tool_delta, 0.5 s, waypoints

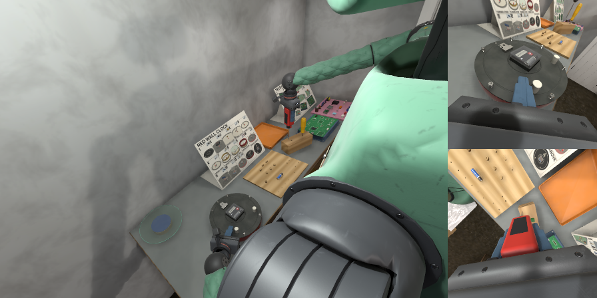R 271 629 1042, -1 100 0, -40 0 92, 42. L -105 835 513, 20 40 89, 98 0 -22, 0. Base. Camera 888, -10 60 79, 99 16 0

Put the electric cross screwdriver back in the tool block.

R458522522500499495490 L491501504500497500500 B500500500
